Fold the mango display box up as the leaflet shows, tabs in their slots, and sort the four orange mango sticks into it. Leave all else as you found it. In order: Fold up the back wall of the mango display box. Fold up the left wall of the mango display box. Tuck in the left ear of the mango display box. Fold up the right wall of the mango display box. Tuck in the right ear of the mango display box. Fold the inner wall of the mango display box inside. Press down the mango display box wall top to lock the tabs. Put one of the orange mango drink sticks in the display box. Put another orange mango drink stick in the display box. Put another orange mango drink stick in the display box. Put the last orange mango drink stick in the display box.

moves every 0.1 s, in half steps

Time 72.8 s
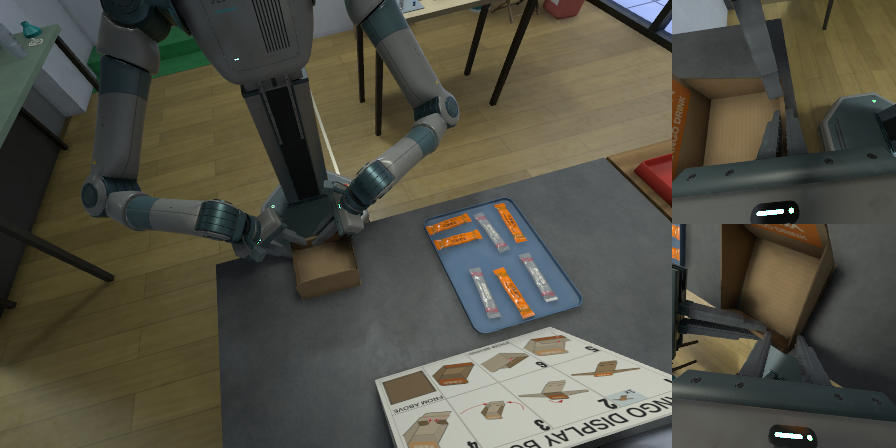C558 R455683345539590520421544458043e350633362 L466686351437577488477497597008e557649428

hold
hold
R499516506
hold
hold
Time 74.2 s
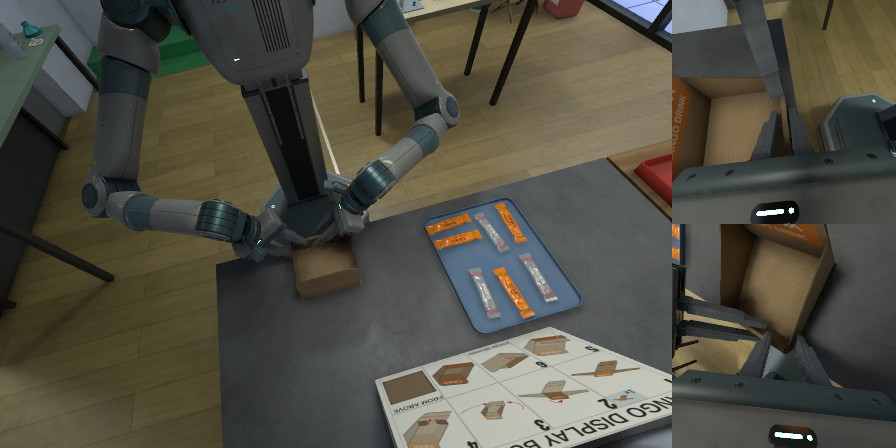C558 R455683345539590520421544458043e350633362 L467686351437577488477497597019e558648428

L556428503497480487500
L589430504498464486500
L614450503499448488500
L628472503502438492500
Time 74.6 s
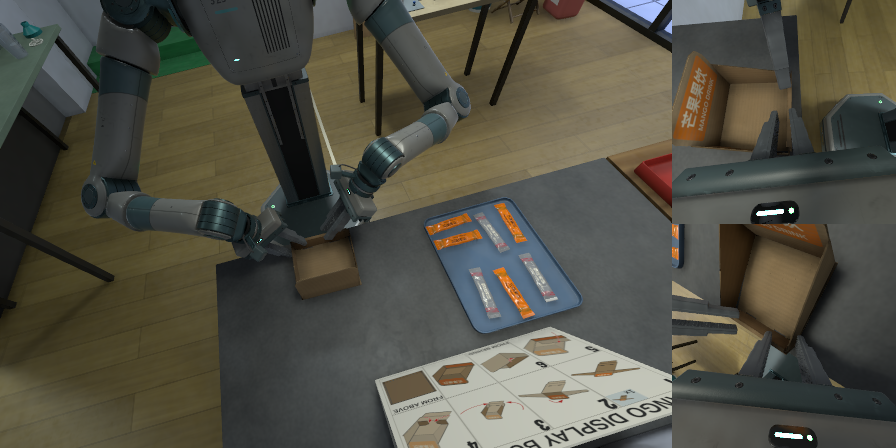C558 R455683345539590520420543458042e350633362 L478676351445580478461499592019e565644431

L629490502502436496481
L606528502502446496500
R501508503499500502495 L573566501501458498500
R501506503 L521574495501474498500
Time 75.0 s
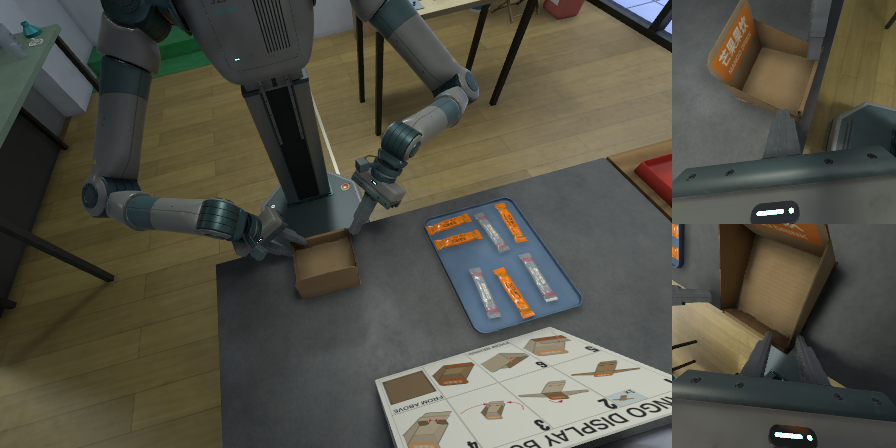C558 R455683346538590520420543458039e350633362 L495678352456582463435499576000e572643444

R501508503 L477558488
L463532488
L472514493
R500506504
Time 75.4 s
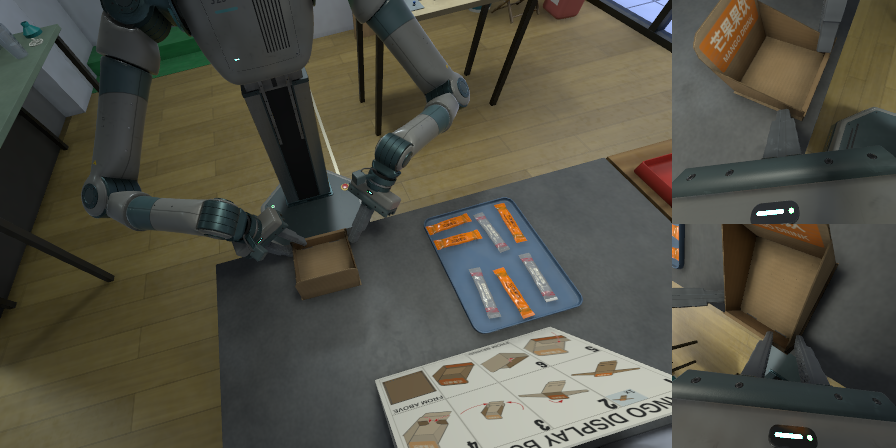C558 R455683345539590520420543458039e350633362 L493686350458582461431500572000e568647445

hold
hold
L511494505
L530482511
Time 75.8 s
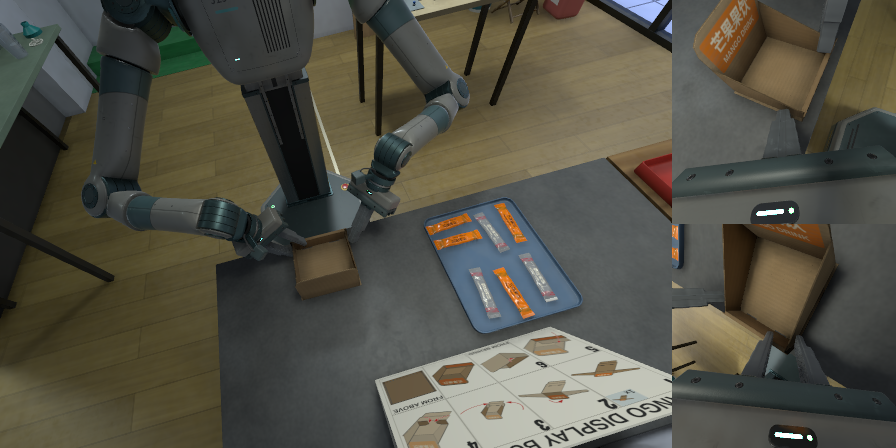C558 R455683345538590519420543458038e350633362 L493686350459582460431500572000e568648445

L563448518
L593414524500502500510
R498500504 L619398521498506499508
R493488501 L637404517500514500516
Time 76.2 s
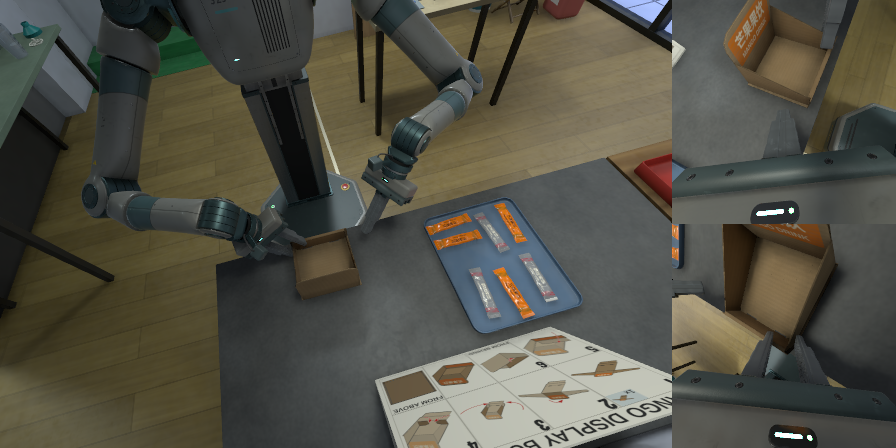C558 R455683346538590519420543458038e350633362 L505676353458582461431500573000e578639449

R476448495492500503500 L650430503500526500500
R453406483480500504497 L661456491500534500530e562418520
R413394468462500508500 L665478484499542502500e543436504
R375408455448502510500 L668488481499544502515e526450484
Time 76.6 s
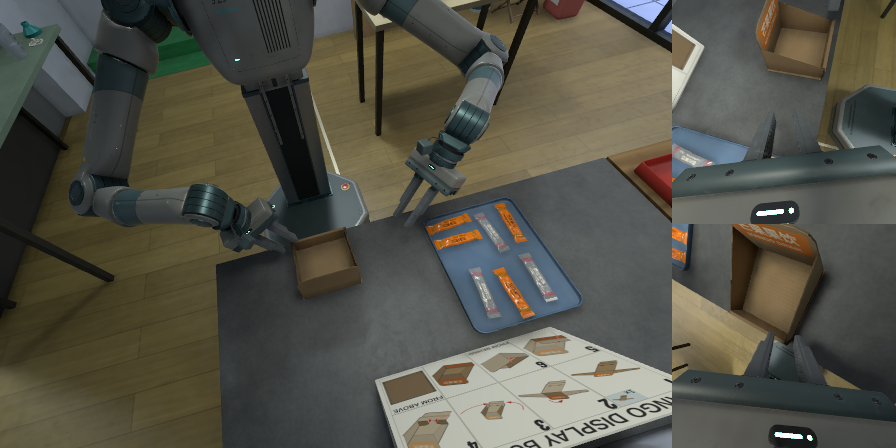C558 R449673343537592512419538455035e345627360 L529668352453582468444500583030e589625453

R348428447437502511500 L669494479499546502500
R336436443432502511495 L667500478499546502535
R333440441429500512500 L656520479497544501500
R341442443432500511500 L639542482497540501500
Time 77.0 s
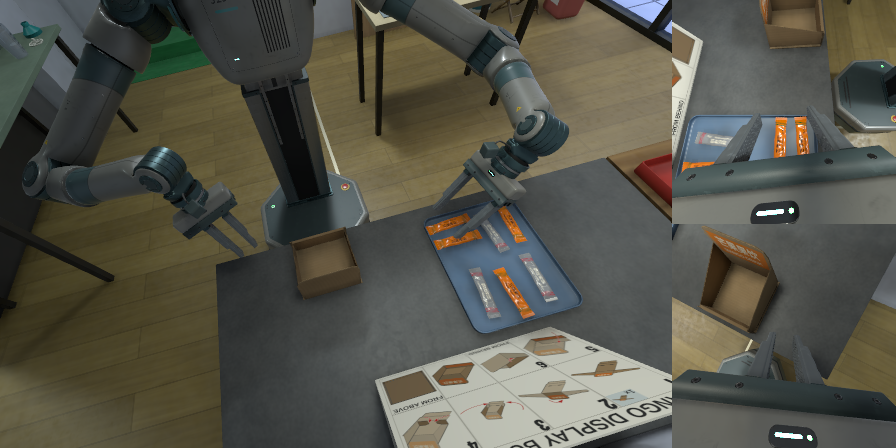C558 R425662334531592478417515446030e323617367 L556668349445581480465499594080e591619447

R382456459451500509500 L595542489498528499500
R432472480470500505500 L551528496
R472486493
L506506501
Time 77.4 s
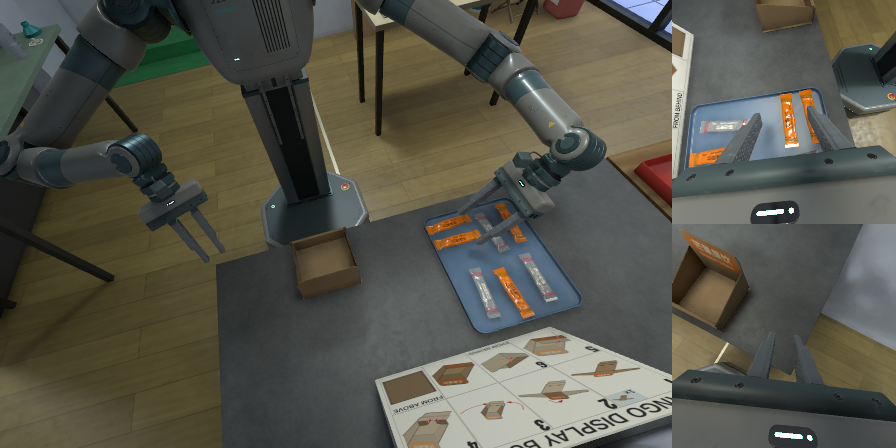C558 R411657329528587459417501444030e310611375 L568673347442581486477500597080e589618440

hold
hold
hold
hold
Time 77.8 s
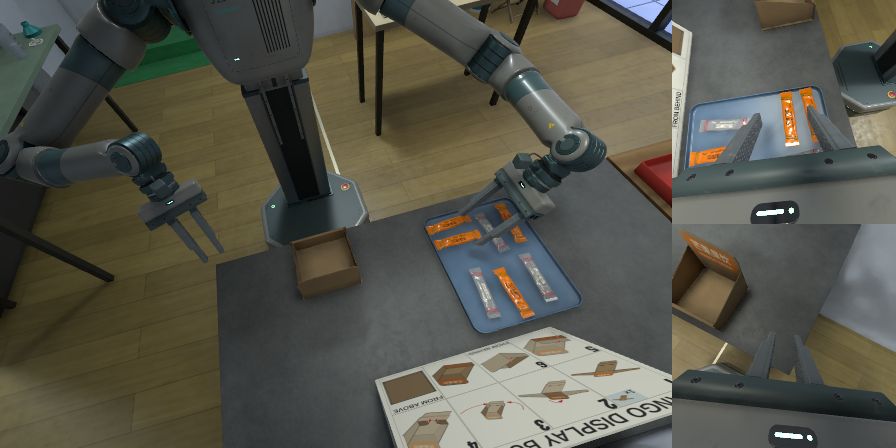C558 R411656329528587458417500444030e310611375 L568673347443581486477500597080e589618440

R497500501 L496498503
hold
R496500498 L496498503
hold
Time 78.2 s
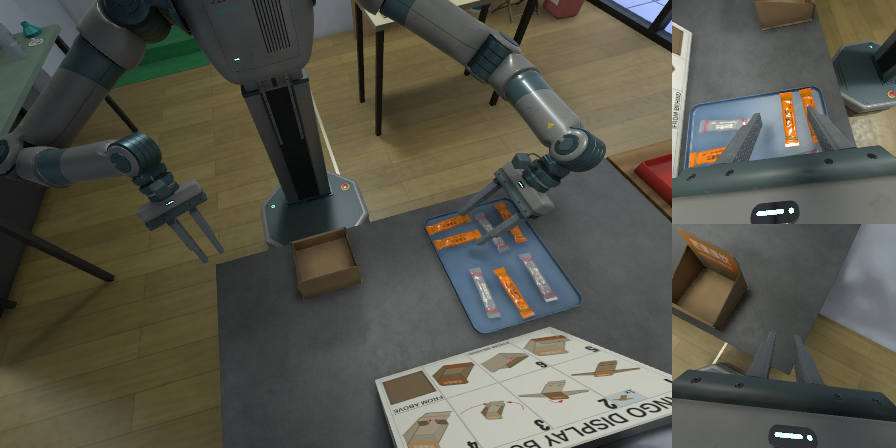C558 R410657329528587458417500444030e310611375 L568673347443581486477500597080e589619440

R497500501
hold
hold
L494520504500500500472
R499498502 L487544507500500500460
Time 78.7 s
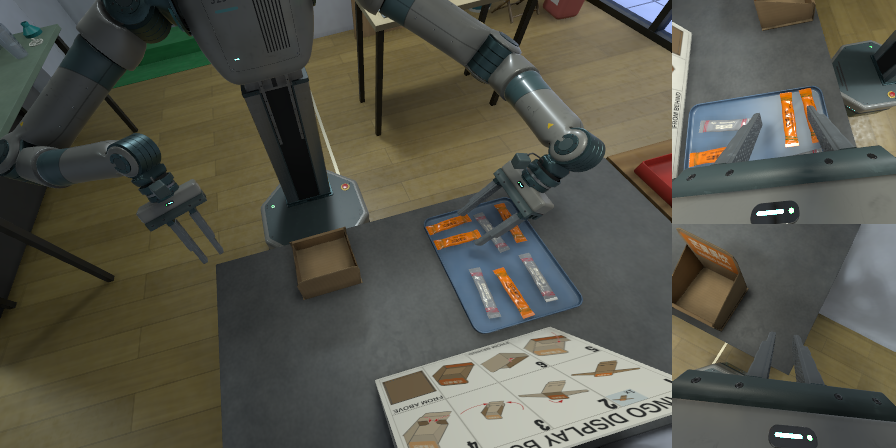C558 R410657329528587458417500444030e309611375 L568674347443581486477500597069e589619440

L485564508500502500465
L485570508
L490564506
L494554504
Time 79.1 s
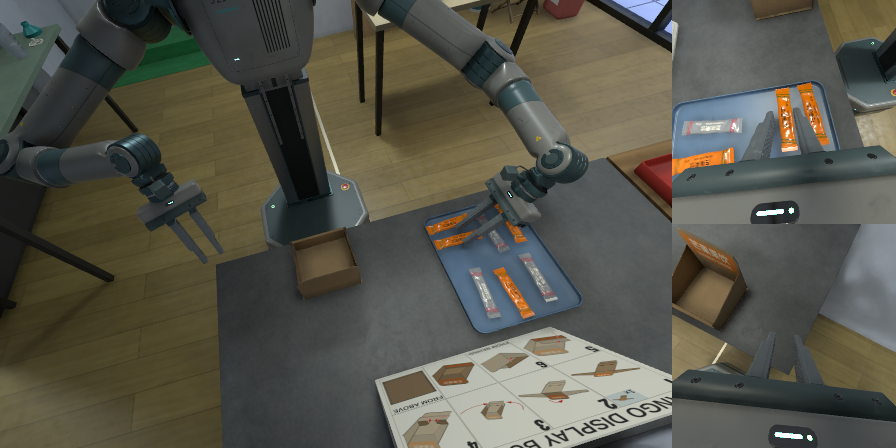C558 R410657329528587458417500444030e310611375 L565684348443581487478500598034e587623440

L496534503
hold
hold
hold
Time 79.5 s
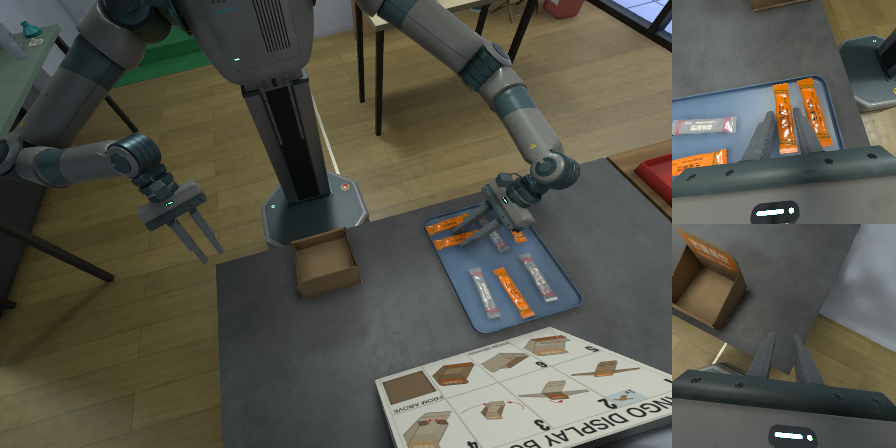C558 R410657329528587458417500444030e310611375 L565689348443581487478500598034e586625440

L499498502500500500467
hold
hold
hold
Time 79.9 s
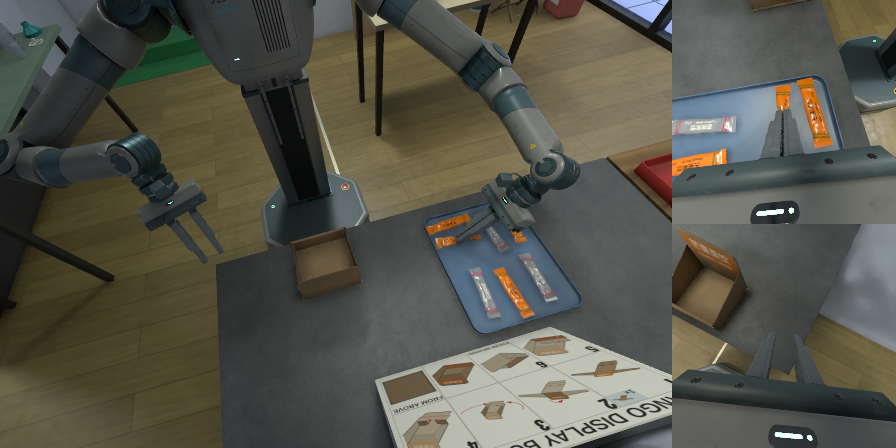C558 R410657329528587458417500444030e310611375 L565689348443581487478500598002e585625440

hold
hold
hold
hold
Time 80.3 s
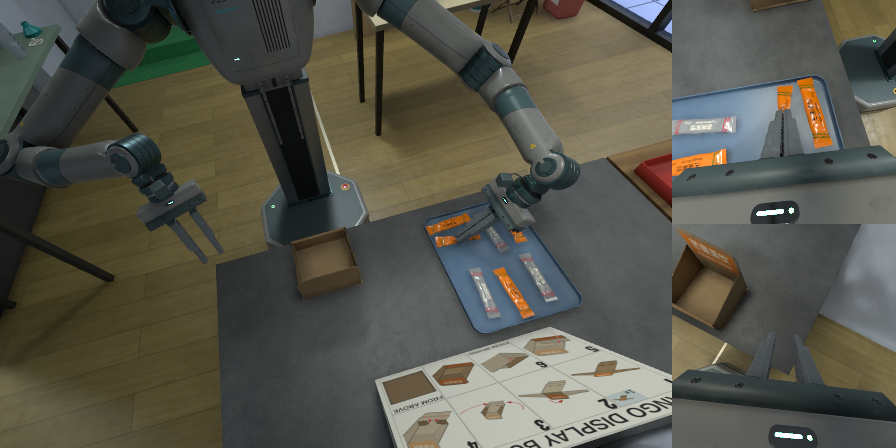C558 R410657329528587458417500444030e310611375 L565689348443581487478500598002e585625440

L497450501500498500500
L491402500500496500500
L467366495500486500500
L433364491500472500500e526474529
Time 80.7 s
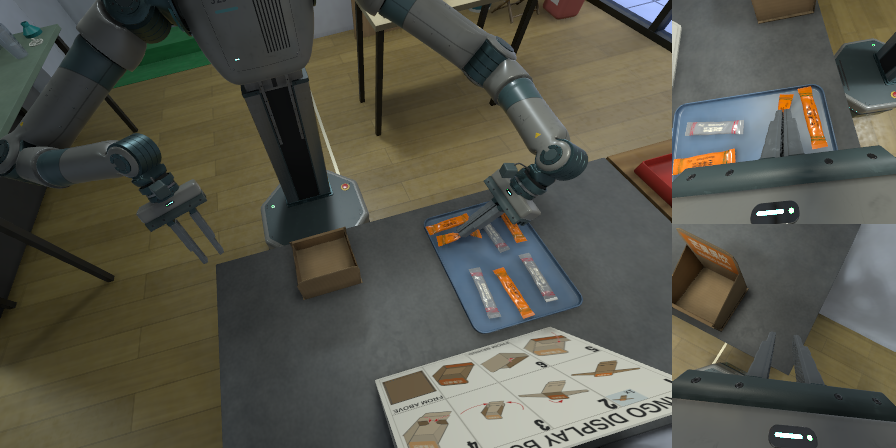C558 R410657329528587458417500444030e310611375 L564678348444581486476500597002e588621442

L392394484500456500500
L359432479499440502500
L334466475499430502500
L323486474498426504500
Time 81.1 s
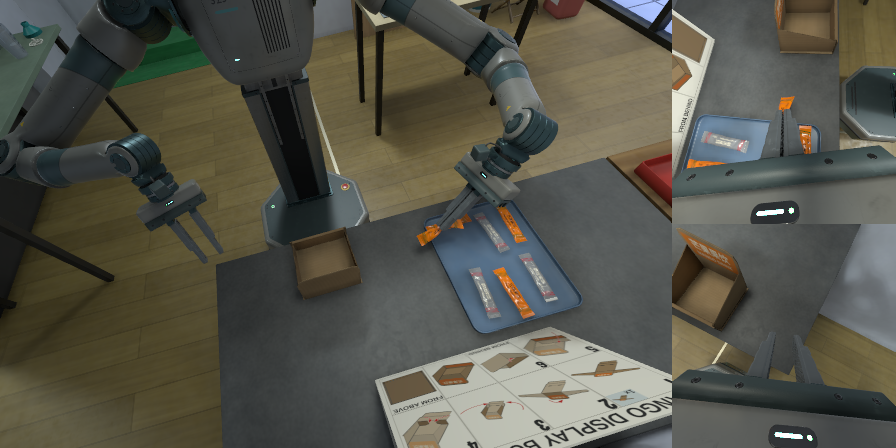C558 R410657329528587458417500444030e310611375 L546665344451582471450500587002e590621447

L317494476498424504500e447572480
L318496474498424504500e422590455
L318496474498422504500e394606430
L321496473496420503500
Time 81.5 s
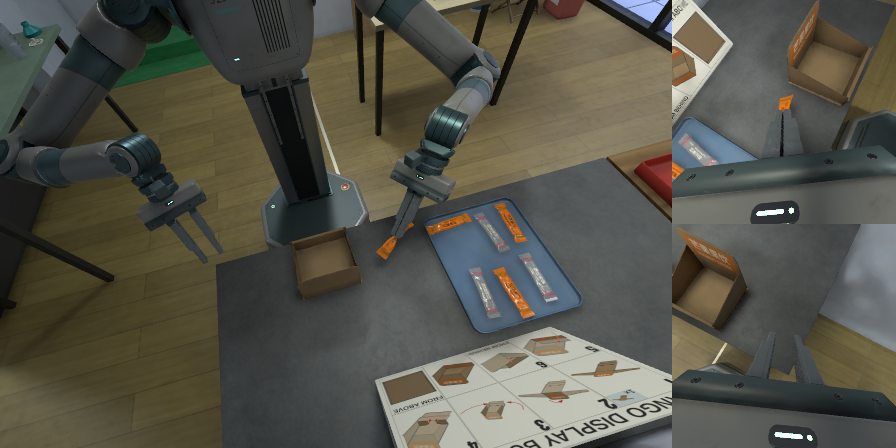C558 R410657329528587458417500444030e310611375 L517665340466582455420500560002e580633442

L325496475497420501500
L326494476497420501500
L327494479497420501500e312564366
L326494481497420501500e333508343
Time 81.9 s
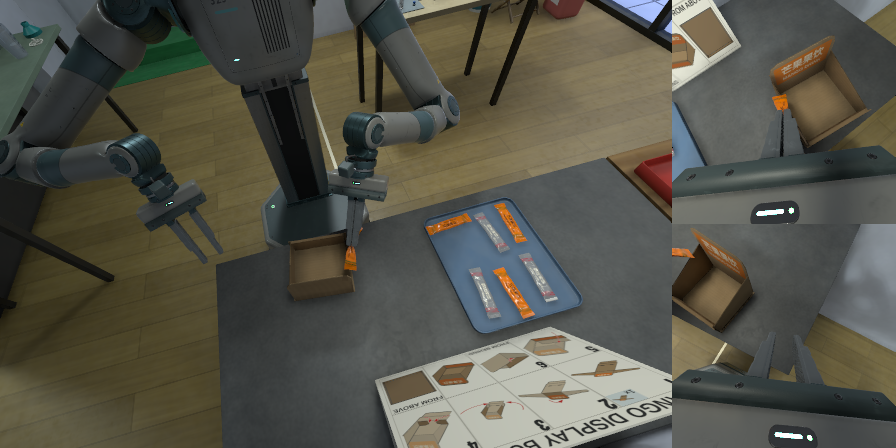C558 R410657329528587458417500444030e310611375 L490666336487582444403500522002e554649425

L335494482498424499500e361450321
L346494486498428499500e368418320
L384496491498444499500e391424361
L430496497e427450417
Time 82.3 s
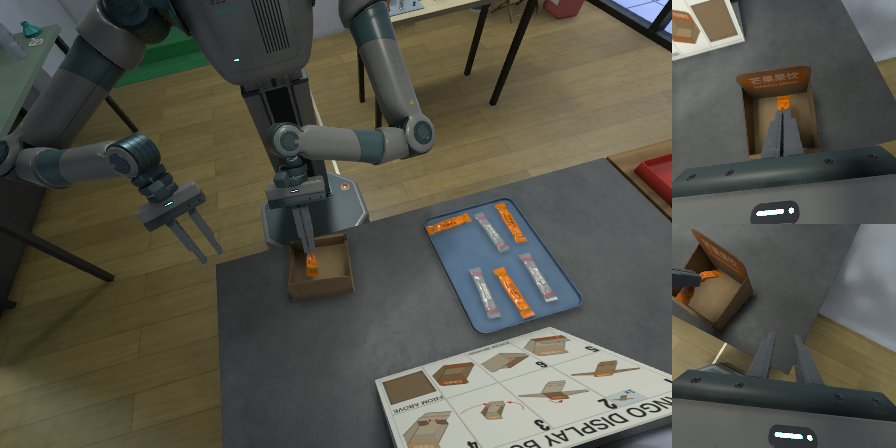C558 R410657329528587458417500444030e310611375 L465666333510581443401500484002e533641399

Le465476462
L492498503499494502500
hold
hold
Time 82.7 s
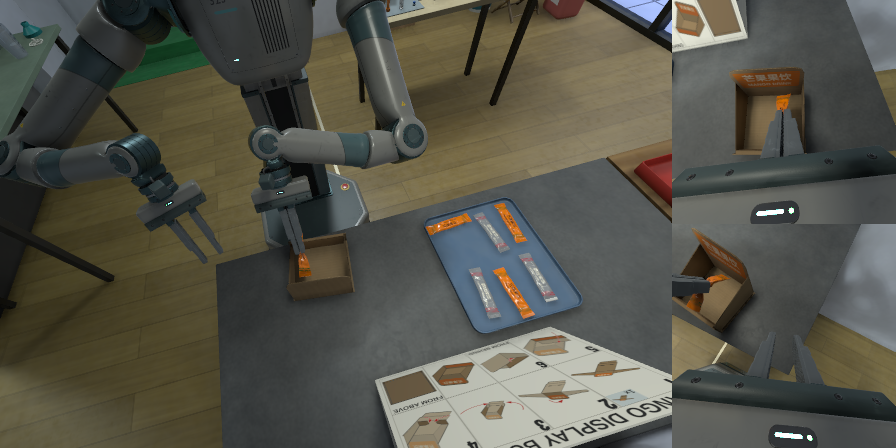C558 R410657329528587458417500444030e310611375 L461665333514581443403500477002e529639395

hold
hold
hold
hold
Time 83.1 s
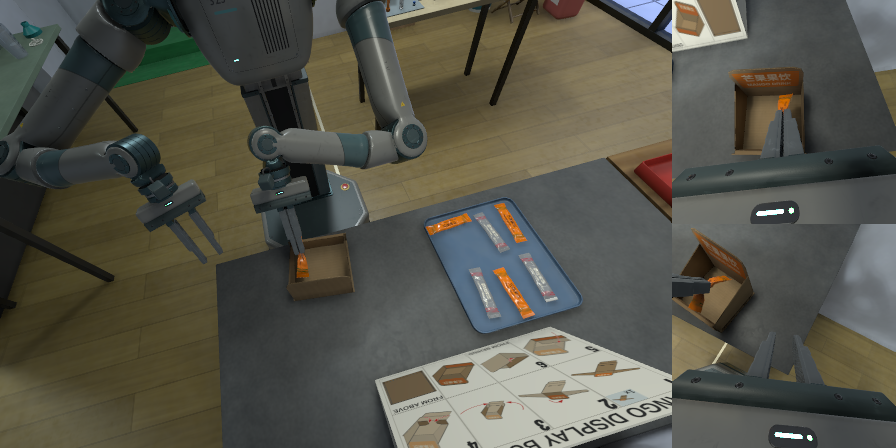C558 R410657329528587458417500444030e310611375 L461666333514581443403500477002e528639395

hold
hold
hold
hold
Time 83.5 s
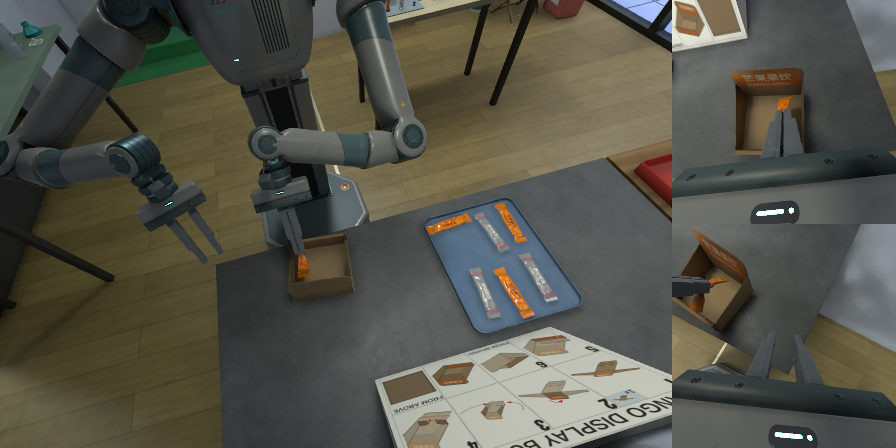C558 R410657329528587458417500444030e310611375 L461666333514581443403500477002e529639395

hold
hold
hold
hold
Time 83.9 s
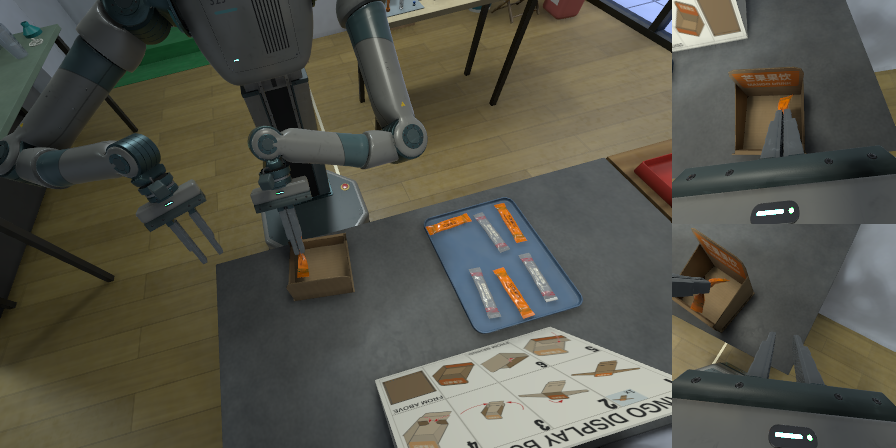C558 R410657329528587458417500444030e310611375 L461666333514581443403500477002e529639395

hold
hold
hold
hold
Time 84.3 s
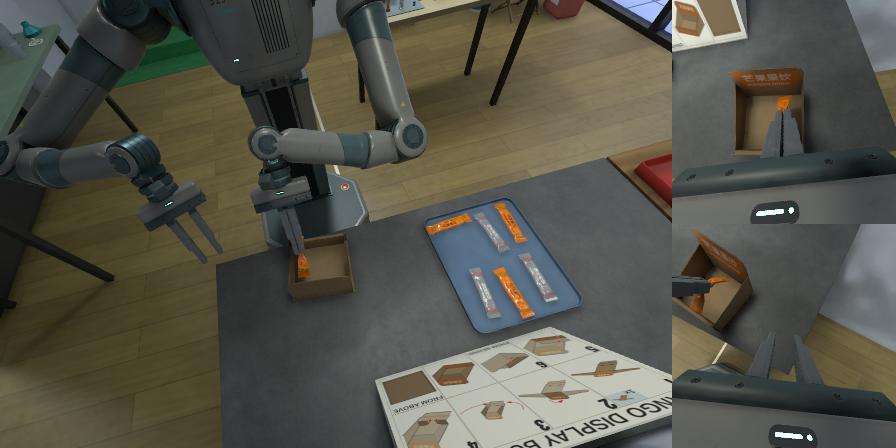C558 R410657329528587458417500444030e310611375 L461666333514581443403500477002e529639395

hold
hold
hold
hold
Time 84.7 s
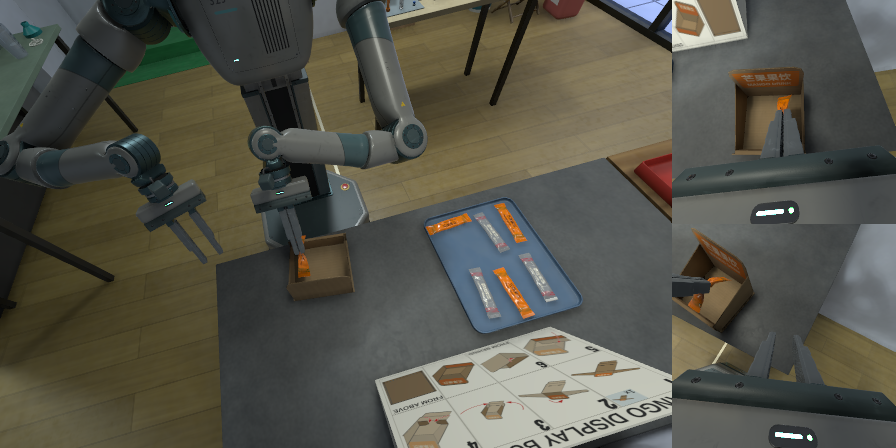C558 R410657329528587458417500444030e310611375 L461666333514581443403500477002e529639395

hold
hold
hold
hold
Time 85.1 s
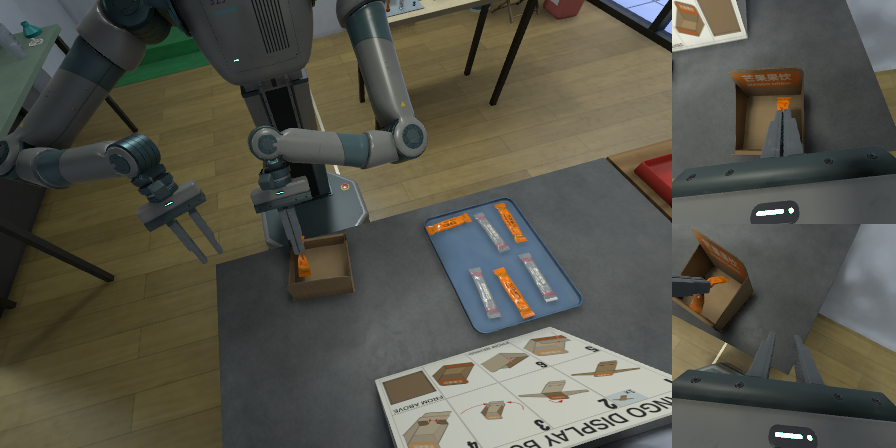C558 R410657329528587458417500444030e310611375 L461666333514581443403500477002e529639395

hold
hold
hold
hold
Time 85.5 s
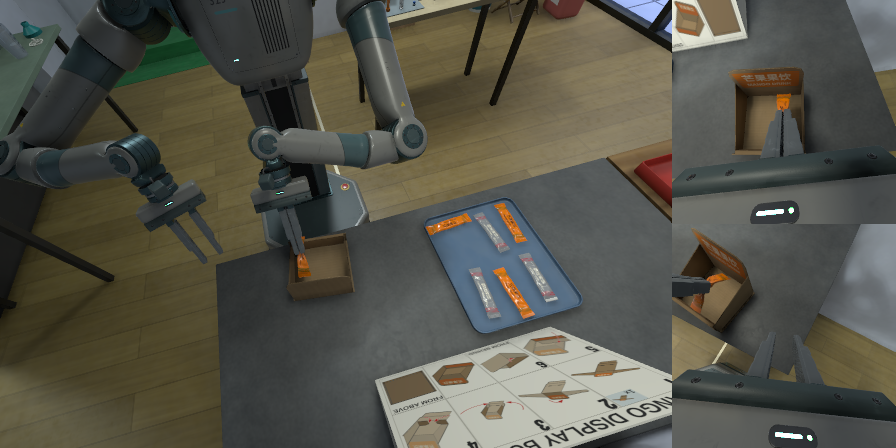C558 R410657329528587458417500444030e310611375 L461666333514581443403500477002e529639395

hold
hold
hold
hold
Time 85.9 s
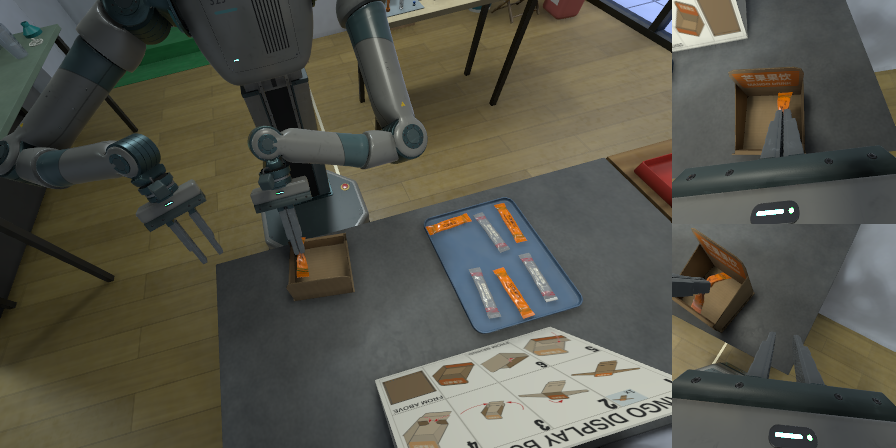C558 R410657329528587458417500444030e310611375 L461666333514581443403500477002e529639395

L500504500500502500500e504494497
L493540492500510500500e524478492
L487578482500520500500e543460486
L487600482500524500500e549452482
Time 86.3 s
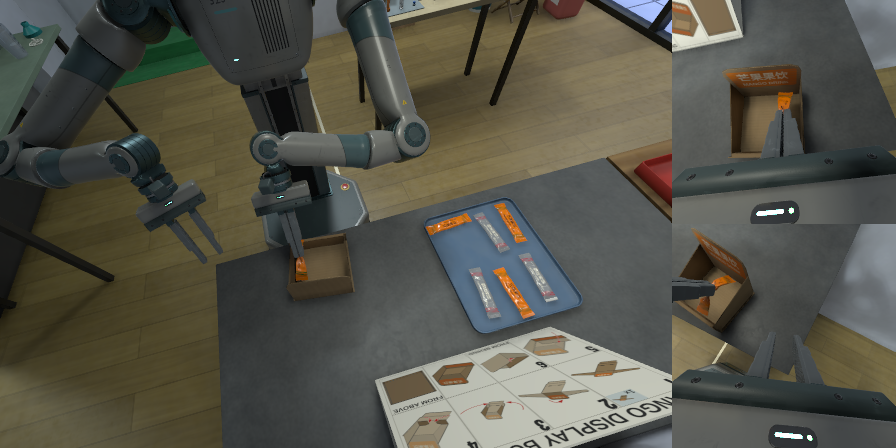C558 R410657329528587458417500444030e310611375 L460670332512581442402501480002e531636394

L492600485501520503500e542452478
L495588493e529462483
L500574500e515480492
L501548503
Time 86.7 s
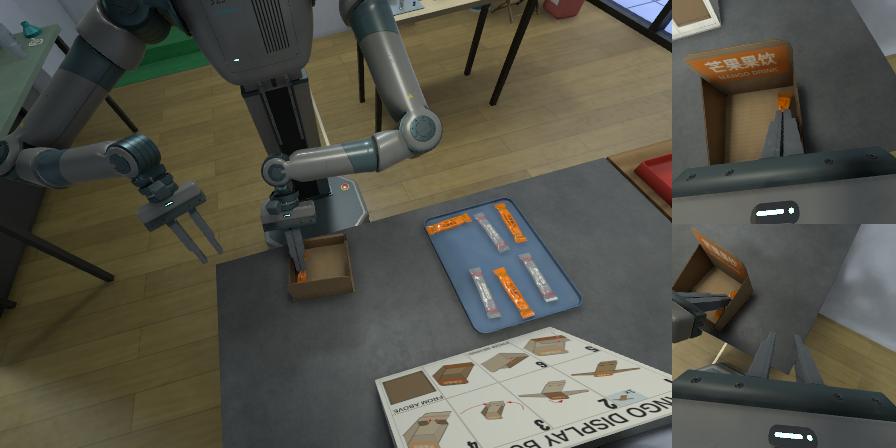C558 R410657329528587458417500444030e310611375 L459685329507581442401500488002e536630391

L501526503500502500513
hold
hold
hold
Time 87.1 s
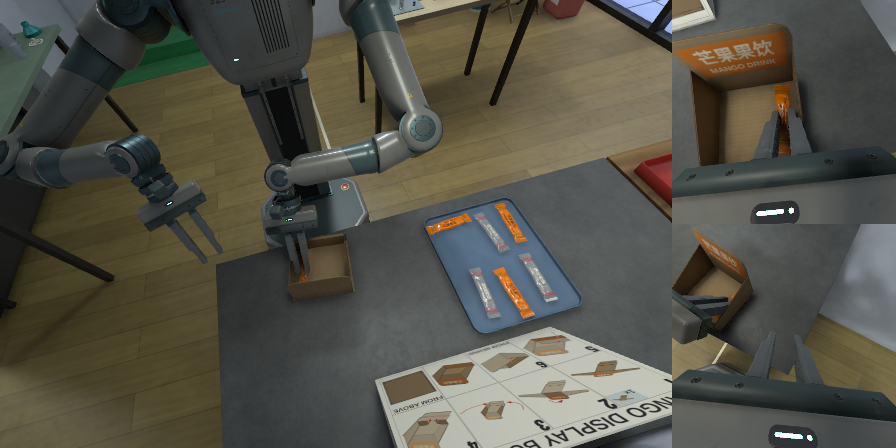C558 R410657329528587458417500444030e310611375 L459688330507581442401500489015e536630391

hold
hold
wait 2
L504496502
L505496503
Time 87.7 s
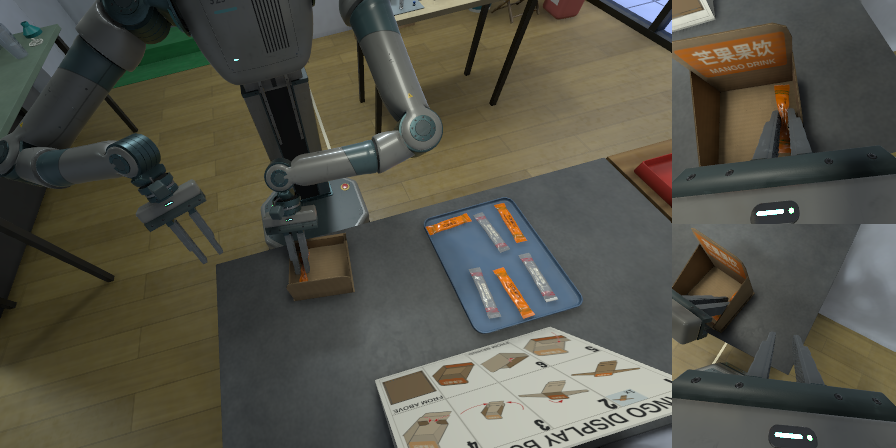C558 R410657329528587458417500444030e310611375 L459688330506581442401500489015e536630391

hold
hold
hold
hold
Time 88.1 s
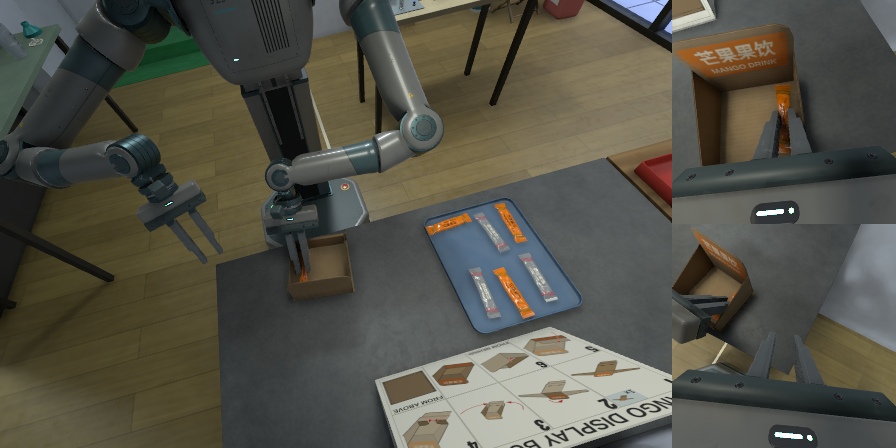C558 R410657329528587458417500444030e310611375 L459688330506581442401500489015e537630391

L502458501
L504418502500502500503
L513374504500506500500
L534362512502512501506
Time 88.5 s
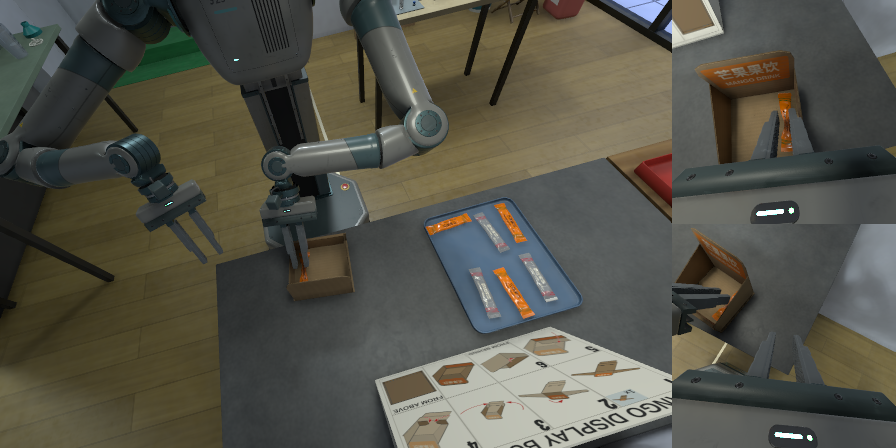C558 R410657329528587458417500444030e310611375 L460676330505581442400500491024e538626389

L576386522500528500500e608422511
L615426533500542500507e665420555
L647464542500554500500
L661486549502560501507
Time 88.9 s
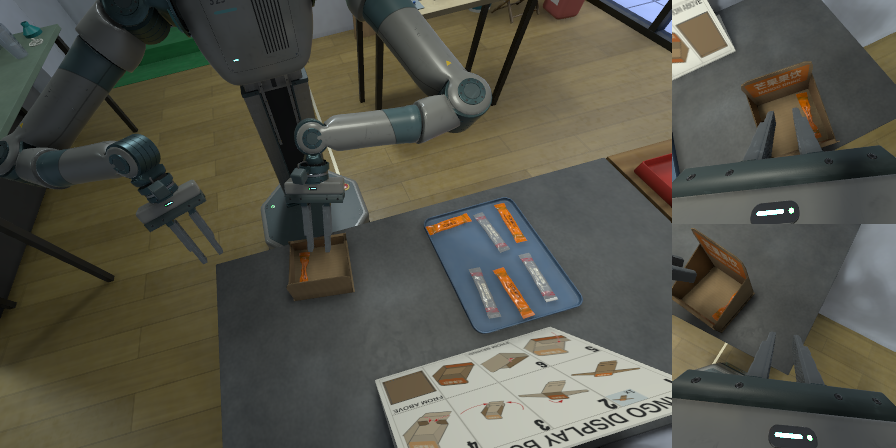C558 R410657329528586458417500444030e310611375 L477664334493581442401500512038e559614394

L666498553502564501500e697414661
L666502553500564500506e676406671
L664502553500562500500e649398668
L659502552500562500507
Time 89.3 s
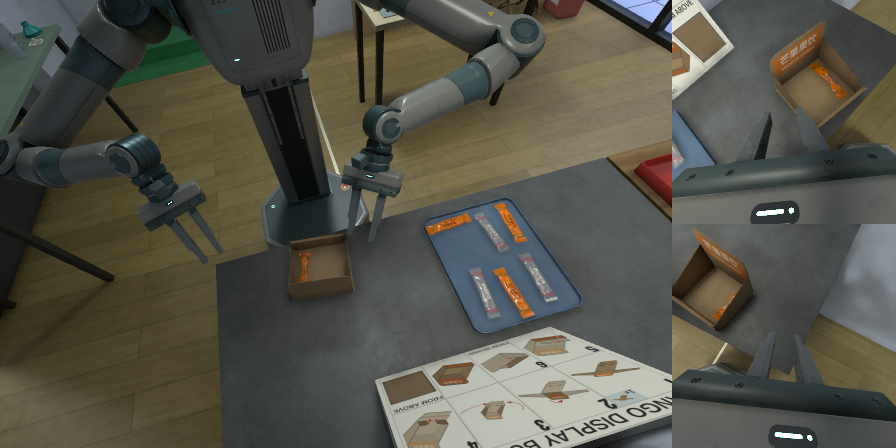C558 R410657329528586458417500444030e309611375 L502665342475582449411501545051e587601419

L650500548501556503500e591398637
L639500544501552503500e566408613
L628500539499546502507
L623500536499544502500
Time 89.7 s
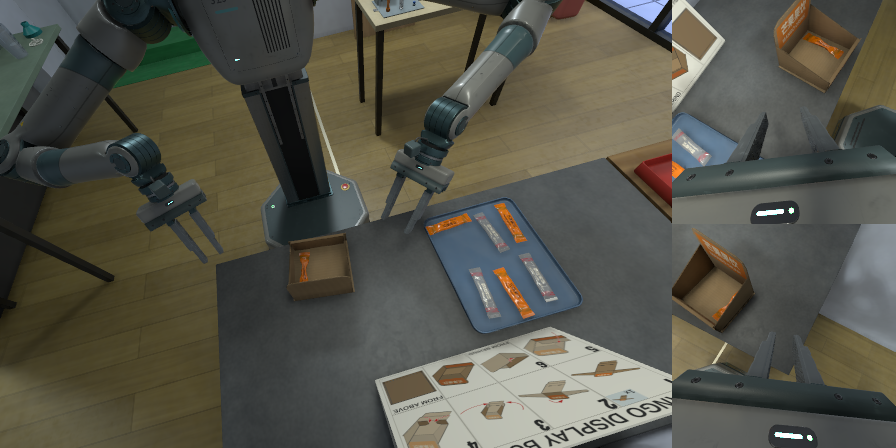C558 R410657329528587458417500444030e309611375 L524666349461582458427500568058e600586439

L619500535500544500500
L620500537500544500507
L627502541500548500500e512502553
L633504546499552502515e507512544
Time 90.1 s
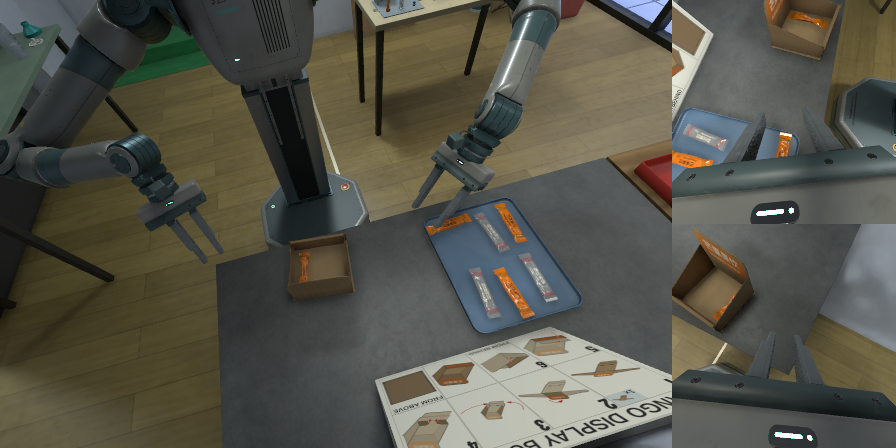C558 R410657329528587458417500444030e310611375 L543667355453582469445500584078e603583450

L633522546499552502500
L625540545499550502500
L590542534499536502500
hold
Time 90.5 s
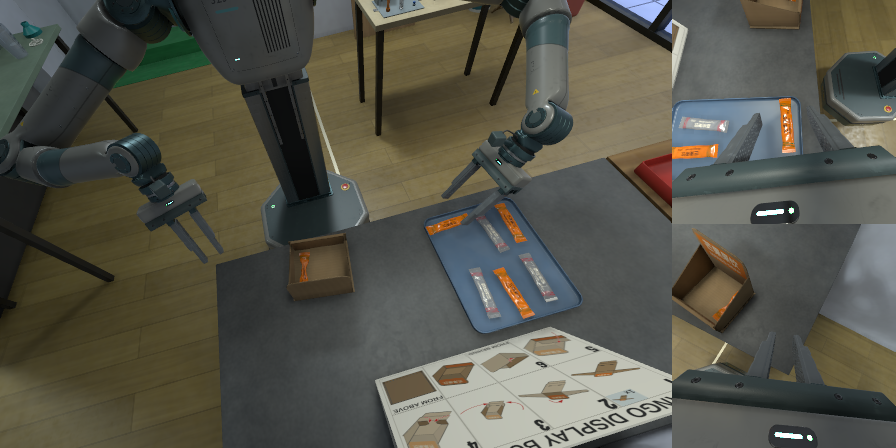C558 R410657329528587458417500444030e310611375 L562672361445581481467499594080e603586453

L520510510498510499500
hold
hold
hold
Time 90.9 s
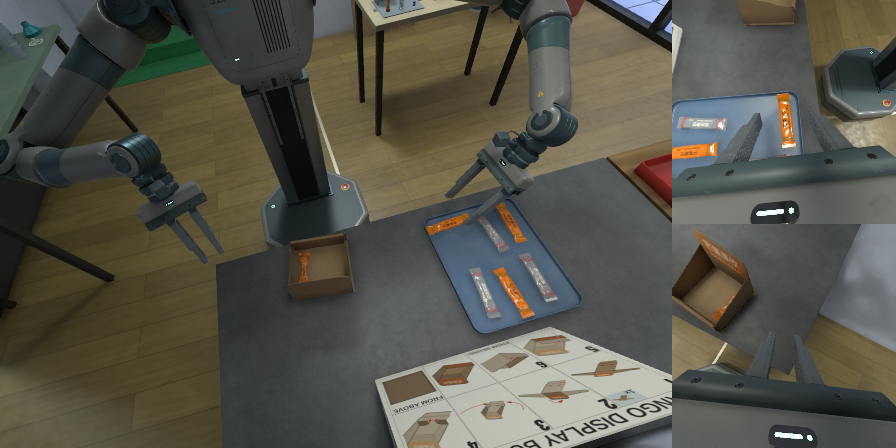C558 R410657329528587458417500444030e310611375 L563673362445582482469500595080e603587453

L496522498501500498472
L495546497500500500460
L492566498500502500460
L492572498500502500485
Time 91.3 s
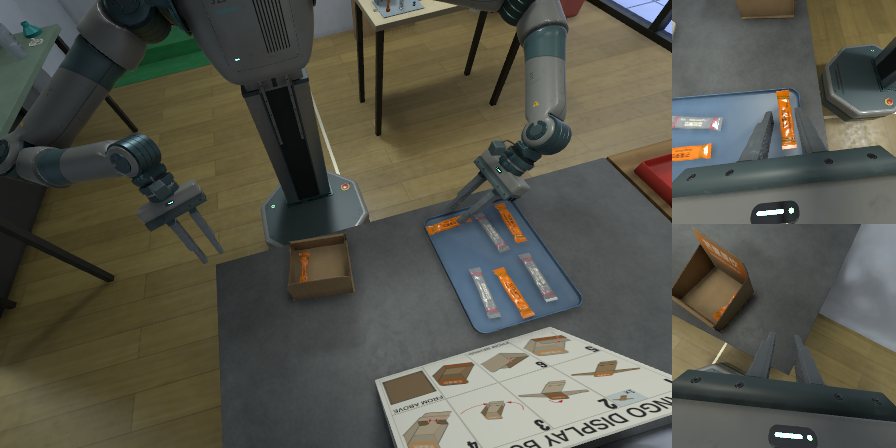C558 R410657329528587458417500444030e310611375 L563680361445582483470500595032e603589451

L494566499
L496556500
L499536502
hold
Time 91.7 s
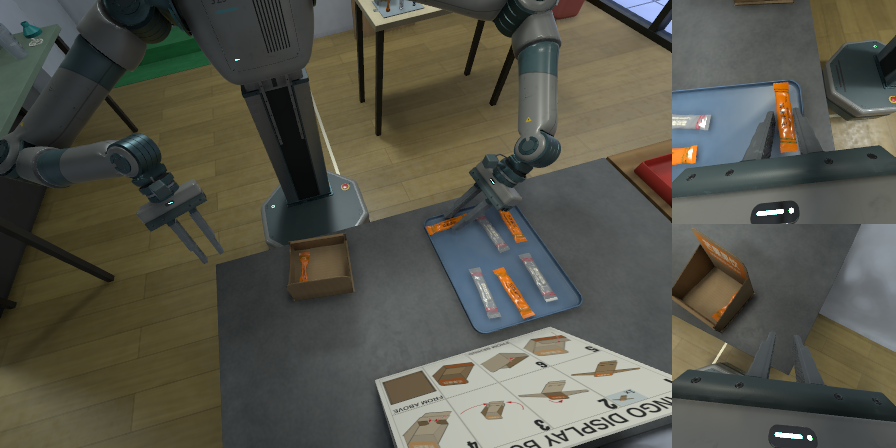C558 R410657329528587458417500444030e310611375 L562689361445582483470500596032e601594448

hold
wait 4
L497498501
L496496500
hold
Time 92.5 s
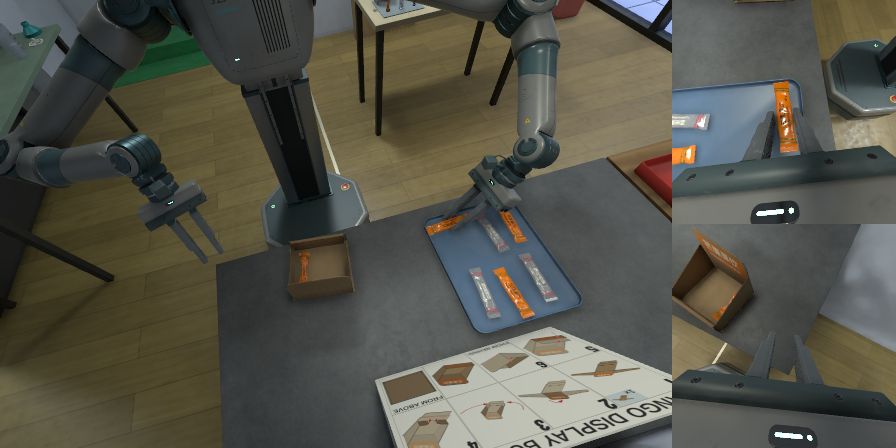C558 R410657329528587458417500444030e310611375 L562689361445582483470500595032e601595448

hold
hold
L499498502
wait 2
L499498502500500500468
hold
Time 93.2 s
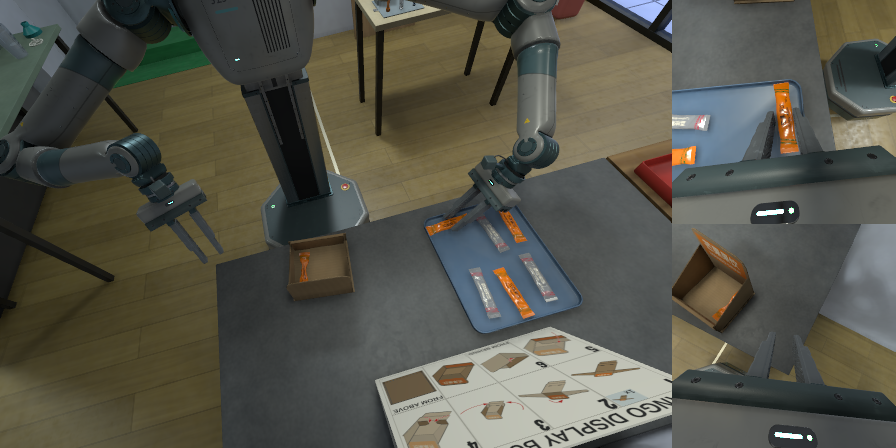C558 R410657329528587458417500444030e310611375 L562689361445582483470500595027e601595448

hold
hold
hold
L499500502
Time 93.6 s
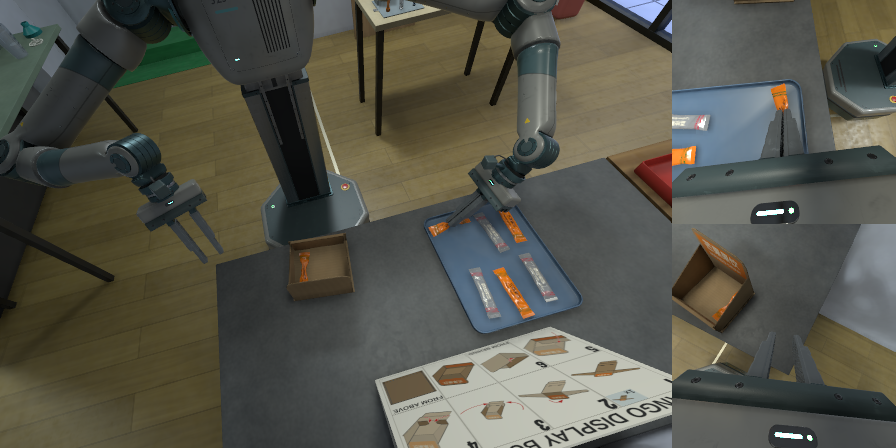C558 R410657329528587458417500444030e310611375 L562689361445582483470500595002e601595448

hold
hold
hold
hold
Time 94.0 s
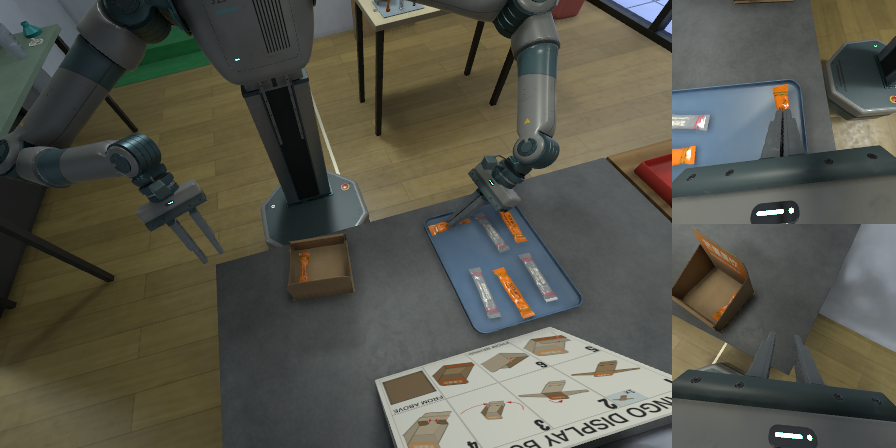C558 R410657329528587458417500444030e310611375 L562689361445582483470500595002e601595448

L499498502
L499484502
L496442503498498499500
L489398499498494499500
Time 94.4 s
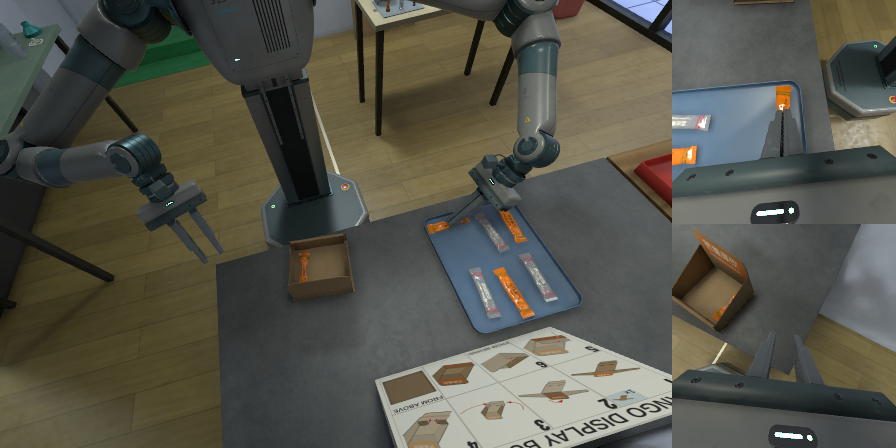C558 R410657329528587458417500444030e310611375 L562687361445582483470500595002e601594449

L466370492498486499500e518438527
L438372485500476500500
L405402475502464501500
L383436466502454501500
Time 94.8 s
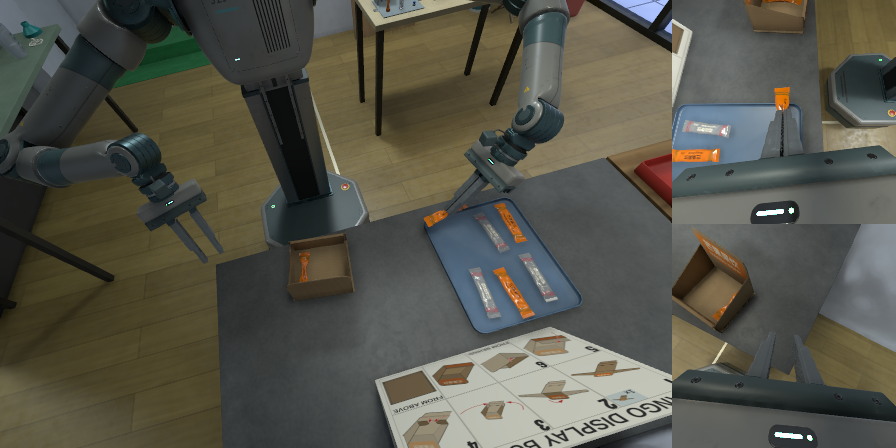C558 R410657329528587458417500444030e310611375 L555669359448582477460500592002e604584453

L373466464499450502500
L375482464499450502500
L377492468499452502500
L377496468499452502500
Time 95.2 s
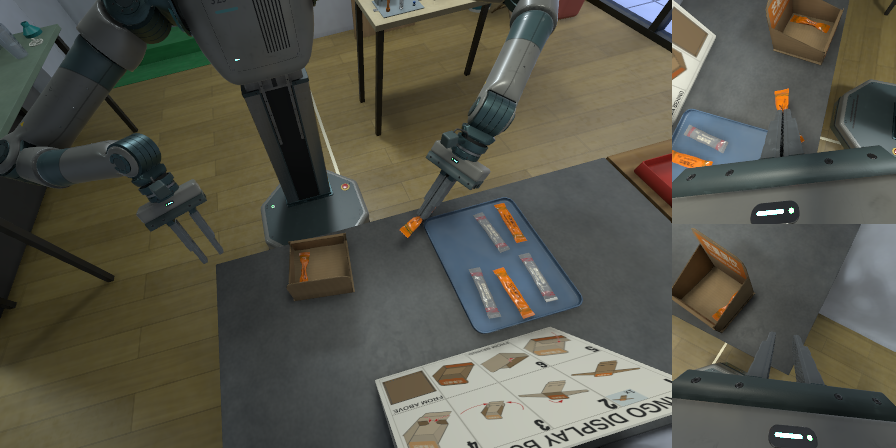C558 R410657329528587458417500444030e310611375 L536665353456583465438500578002e603584449

L379498469499452502500
L377498468497450501500
L372498465497446501500
L365498462497442501500
